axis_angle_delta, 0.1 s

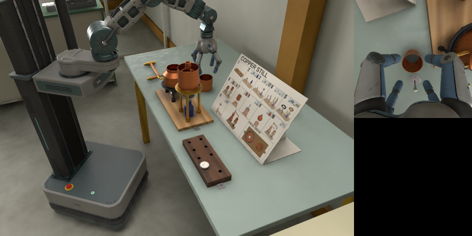R 600 301 851, -1 0 -100, -94 35 1, 85, tips 0 -53 157, 52 0 157, 0 52 157, -52 0 158. Base. Camera 889 -1000 1534, -27 75 -60, 95 30 -4

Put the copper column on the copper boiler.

position: 0.0 0.1 -2.2; rotation: -0.05 -0.56 -0.83 0.8; gripper: 8.6; thumb: 0.0 0.0 0.0; index: 0.0 0.0 0.0; middle: 0.0 0.0 0.0; ring: 0.0 0.0 0.0
base: 0.0 0.0 0.0
